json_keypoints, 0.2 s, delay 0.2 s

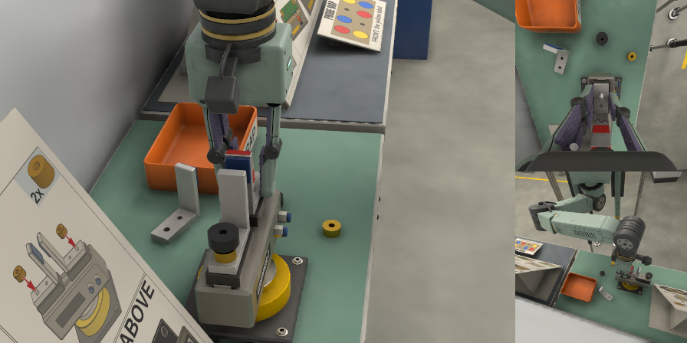R 666 184 113, 0 0 -100, -98 18 0, 24. Camera 638 784 523, 3 -83 -56, -100 0 -5
{"arm": {"points": [666.7, 184.4, 233.2, 687.9, 180.4, 113.1, 645.0, 188.5, 113.2]}}

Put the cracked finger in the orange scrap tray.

{"arm": {"points": [666.7, 184.4, 243.2, 676.4, 182.6, 123.2, 656.5, 186.3, 123.2]}}
